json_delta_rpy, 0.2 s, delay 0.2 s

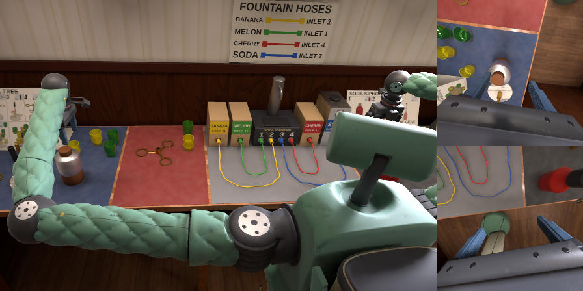R 509 -388 339, 0 0 -100, 0 -100 0, 110. L 680 799 281, 0 0 -100, -98 20 0, 80. Base. Camera -377 442 1020, 77 -17 -61, -17 -98 5

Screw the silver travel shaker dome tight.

{}
